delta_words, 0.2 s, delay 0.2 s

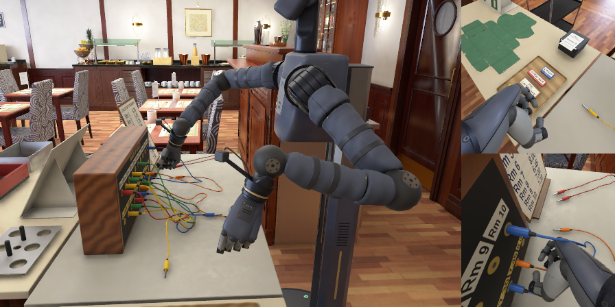R -304 533 1400, -49 76 -42, 2 50 87, 11, tips 18 28 106, 17 66 108, 6 44 74, -10 40 66, -22 39 59. L -10 446 716, -27 82 50, 31 -42 85, 11, tips 18 -29 107, 18 -66 107, 6 -43 74, -10 -41 66, -21 -39 60. Camera 635, 0 31 95, 100 -1 0

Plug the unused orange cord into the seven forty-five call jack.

R right 67 up 57 away 35 tipaway 8 ccw 1 tipleft 1 open 1t500500500i500500500m500500500r500500500l500500500 L right 0 tipaway 0 open 1t500500500i500501500m500500500r500500500l500500500
